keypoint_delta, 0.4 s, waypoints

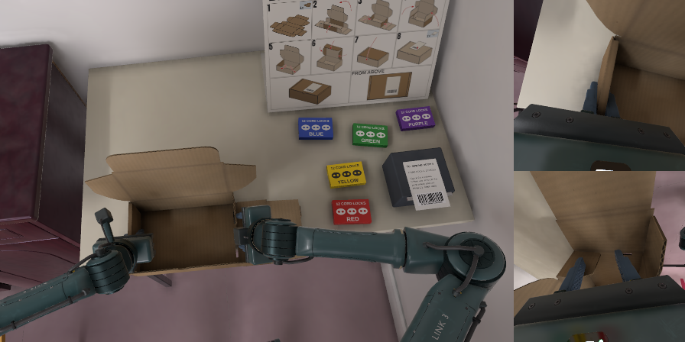R -40 888 227, -34 89 30, 8 35 -93, 55. L -282 906 222, -6 85 52, 99 1 10, 9. Base. Camera 1709, -1 92 38, 100 1 0

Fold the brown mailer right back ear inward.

R448497512518507502518506502 L502509500493499503502498503
